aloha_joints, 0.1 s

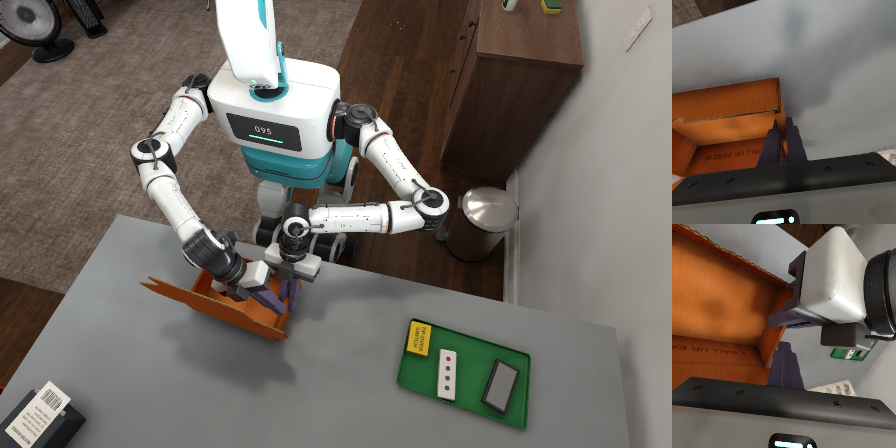R joints 103 -7 -94 49 -64 68 -138, 552 178 103, 8 48 -87, -22 86 46, 0. L joints 91 48 -85 118 66 -83 67, 522 179 44, 49 -2 -87, 5 100 0, 9. Torso joints 212. Base. Camera 731 399 934, -46 -17 -87, -29 96 -3
[1.596, 0.839, -1.491, 2.051, 1.157, -1.446, 1.175, 0.07, 1.789, -0.123, -1.632, 0.850, -1.124, 1.186, -2.404, 0.00, 0.212, 0.000, 0.000, 0.000]

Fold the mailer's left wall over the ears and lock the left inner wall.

[1.596, 0.839, -1.490, 2.051, 1.157, -1.446, 1.175, 0.07, 1.784, -0.123, -1.634, 0.852, -1.126, 1.182, -2.405, 0.00, 0.212, 0.000, 0.000, 0.000]
